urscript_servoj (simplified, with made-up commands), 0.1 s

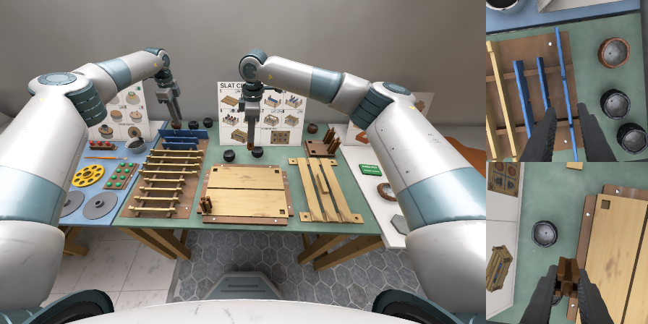R joints 89 17 -82 87 -92 98 -18, 638 -31 158, 0 0 -100, -100 3 0, 27. L joints 94 24 -101 42 -81 87 -74, 810 316 123, 0 0 -100, 100 -3 0, 30. Torso joints 686. Base. Head 0 49. Camera 136 1 584, 66 0 -75, 0 -100 0
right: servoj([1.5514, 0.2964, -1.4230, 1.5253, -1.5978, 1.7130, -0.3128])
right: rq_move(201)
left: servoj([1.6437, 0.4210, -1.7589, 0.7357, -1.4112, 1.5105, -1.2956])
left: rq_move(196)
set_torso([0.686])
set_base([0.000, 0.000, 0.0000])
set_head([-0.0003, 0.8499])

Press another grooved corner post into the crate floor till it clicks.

right: servoj([1.5432, 0.1781, -1.4318, 1.5187, -1.6052, 1.7006, -0.2024])
right: rq_move(254)
set_base([0.000, 0.000, -0.0006])
